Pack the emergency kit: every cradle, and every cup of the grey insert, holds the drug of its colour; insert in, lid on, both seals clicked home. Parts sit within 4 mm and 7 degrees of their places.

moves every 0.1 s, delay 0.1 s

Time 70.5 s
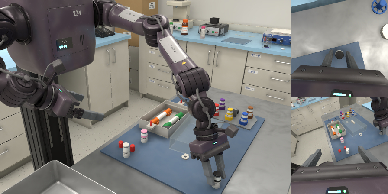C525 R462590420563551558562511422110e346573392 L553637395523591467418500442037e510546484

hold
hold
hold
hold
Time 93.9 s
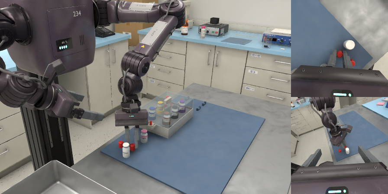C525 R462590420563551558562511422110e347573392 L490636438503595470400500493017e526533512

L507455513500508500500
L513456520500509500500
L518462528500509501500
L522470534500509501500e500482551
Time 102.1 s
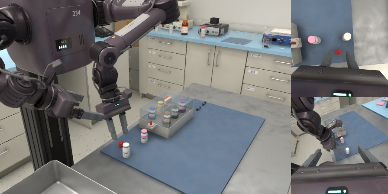C525 R462590420563551558562511422110e347573392 L479631443521595479429500430039e517529494

hold
hold
L500508502
L500516503500500501492
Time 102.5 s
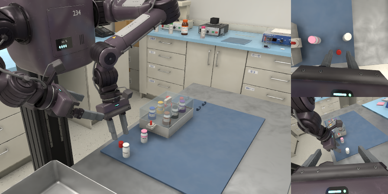C525 R462590420563551558562511422110e346573392 L479631443521595479429500429039e518530494

L500517503
L501514501
L500511501
L499507501
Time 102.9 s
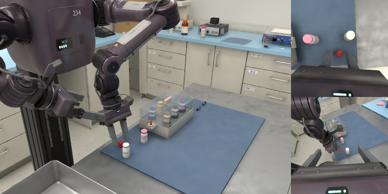C525 R462590420563551558562511422110e346573392 L480638443521596479429500429039e518533493

hold
hold
L500500501500500500480
hold
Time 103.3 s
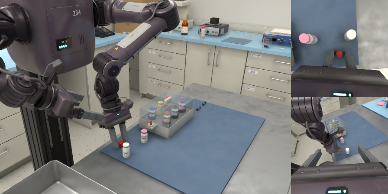C525 R462590420563551558562511422110e346573392 L479640443521596479429500429024e517535493

hold
hold
L500498502
L500491502500497500500
L500484501499493500500
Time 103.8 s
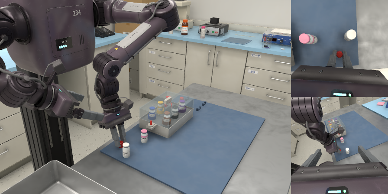C525 R462590420563551558562511422110e346573392 L479640443521596479429500429017e518535493

L501481502499488500500
L502482503500483499500e495489494
L502482503500481500500e490480489
L503483504500481500500e488474489
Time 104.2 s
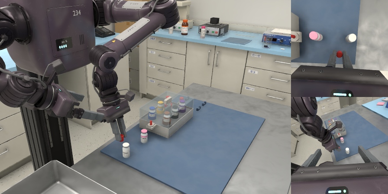C525 R462590420563551558562511422110e346573392 L480632444524595482442499418017e517531492

L504484505501481500500e487470491
L505484506501481500500e487471493
L507484507500481500500e491476498
L509486508500481500500e493479501
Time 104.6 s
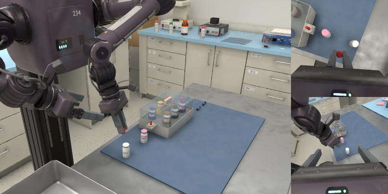C525 R462590420563551558562511422110e346573392 L482624445528595492472500404017e510516488

L511488509500481500500e496485503
L511489509500481500500e497486504
L512491510500480500500e497485505
L513493511500481500500e500492506
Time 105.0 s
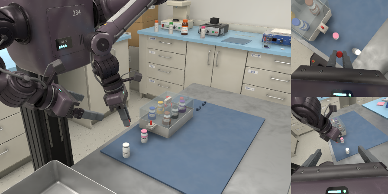C525 R462590420563551558562511422110e347573392 L487619449530596500501500400017e509509490

L513495511500481500500e503495507
L514497512500481500500e499492505
L514498512500481500500e500493505
L513499511500481500500
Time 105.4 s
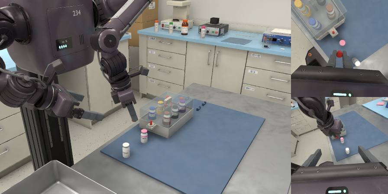C525 R462590420563551558562511422110e347573392 L493618453528595509530500405017e510506493

L514500511500481500500
L514500511500481500500
L514500512500481500500
L513499512500481500500
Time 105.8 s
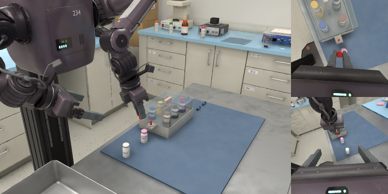C525 R462590420563551558562511422110e346573392 L498618457525596516554500416017e512507496

L513499511500481500500
L512500511500482499500
L510505509500485499500
L507508506500490500500
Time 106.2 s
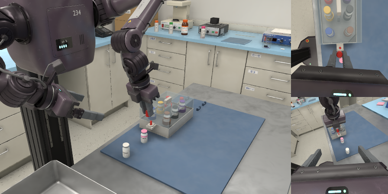C525 R462590420563551558562511422110e346573392 L504618462520595522575500434017e516509501

L504506504500495500500
hold
hold
hold
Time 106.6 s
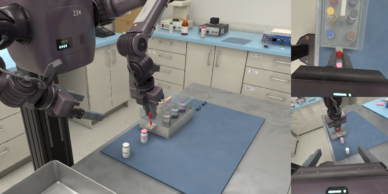C525 R462590420563551558562511422110e346573392 L506620463518595525582500442017e518512502

L499504501499500500500e499500498
L500509501
L500511502
L500510502
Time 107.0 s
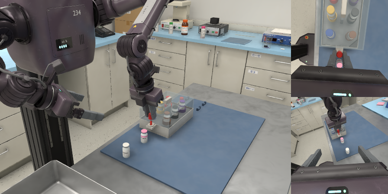C525 R462590420563551558562511422110e346573392 L506623463518595524582499442017e518513501

L500510501
L499510501
L500510502
L500509502
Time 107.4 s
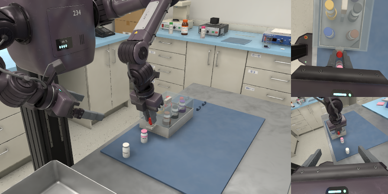C525 R462590420563551558562511422110e346573392 L506628463518595524582499442017e518516499

L500509502
L500513503
hold
hold
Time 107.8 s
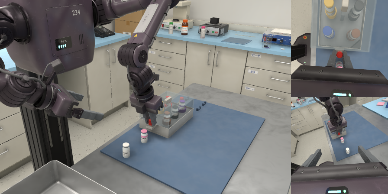C525 R461590420563551558562511422110e347573392 L506630463518595524582499442017e518517499

L500502502
L500497501
L499494501
L499491501
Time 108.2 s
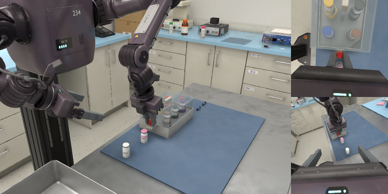C525 R462590420563551558562511422110e347573392 L507629463517596524582500442017e518517499

hold
hold
L499499501
hold
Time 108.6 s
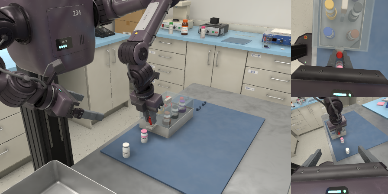C525 R462590420563551558562511422110e346573392 L506627463518596524582499442017e518516500

hold
L499498501
L499496501
hold
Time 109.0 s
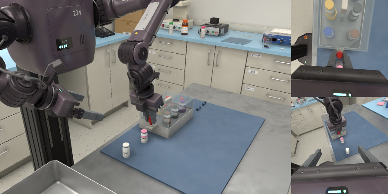C525 R462590420563551558562511422110e346573392 L506627463518595524582499442017e518516500

L500498501
hold
hold
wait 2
L500500502
